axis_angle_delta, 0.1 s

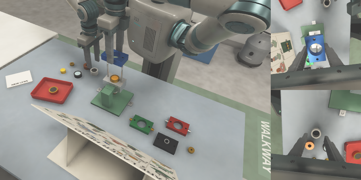R 385 -102 925, 0 0 -100, 96 28 0, 56. L 420 95 1094, 0 0 -100, -96 -29 0, 55. Camera 791 497 1495, -54 -41 -73, -68 73 9

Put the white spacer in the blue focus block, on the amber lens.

right position: 0.1 0.1 -2.8; rotation: -0.02 0.16 0.99 0.5
left position: 0.0 0.0 -2.0; rotation: -0.95 0.32 -0.01 0.1; gripper: 4.5
